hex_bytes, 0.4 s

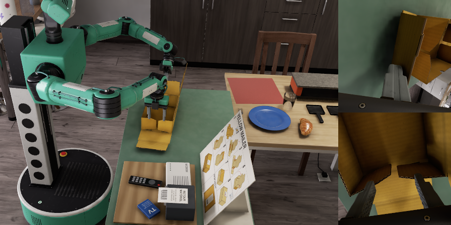R -14 1122 1525, 2 100 1, 98 -2 -19, 63. L 25 1138 1871, -11 71 -70, -10 -71 -70, 0. Base. Camera 1208, 2 58 81, 100 -4 0

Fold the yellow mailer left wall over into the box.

80080080080080080067C8078017FC80080080096B800800800
